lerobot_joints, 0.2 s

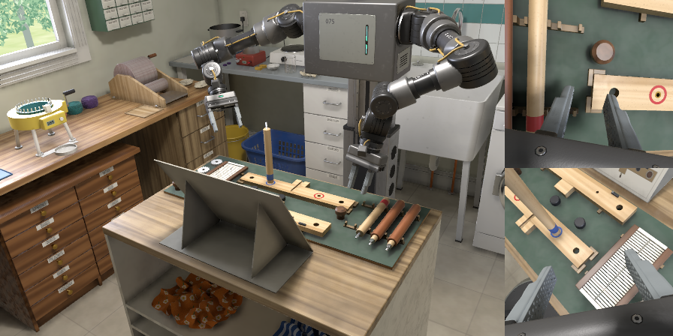R joints 44 62 -41 120 -63 -7 -103, 498 -276 203, 38 55 -74, 83 -56 0, 80. L joints 89 39 -116 114 -52 -24 -29, 508 229 97, 28 -14 -95, -13 -99 11, 36. Torso joints 880. Base. Camera 1664 754 826, -69 -56 -46, -59 80 -8
{"right_j1.pos": 43.8, "right_j2.pos": 62.1, "right_j3.pos": -41.0, "right_j4.pos": 120.2, "right_j5.pos": -63.4, "right_j6.pos": -7.3, "right_j7.pos": -102.7, "right_grip.pos": 73, "left_j1.pos": 89.1, "left_j2.pos": 39.3, "left_j3.pos": -115.8, "left_j4.pos": 113.7, "left_j5.pos": -51.8, "left_j6.pos": -23.7, "left_j7.pos": -28.5, "left_grip.pos": 32, "t1.pos": 880.5, "forward.pos": 0.0, "left.pos": 0.0, "turn_left.pos": 0.0}

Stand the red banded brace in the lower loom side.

{"right_j1.pos": 43.8, "right_j2.pos": 62.1, "right_j3.pos": -41.0, "right_j4.pos": 120.2, "right_j5.pos": -63.4, "right_j6.pos": -7.3, "right_j7.pos": -102.7, "right_grip.pos": 73, "left_j1.pos": 90.8, "left_j2.pos": 38.2, "left_j3.pos": -116.5, "left_j4.pos": 106.0, "left_j5.pos": -58.4, "left_j6.pos": -11.9, "left_j7.pos": -27.2, "left_grip.pos": 32, "t1.pos": 880.5, "forward.pos": 0.0, "left.pos": 0.0, "turn_left.pos": 0.0}
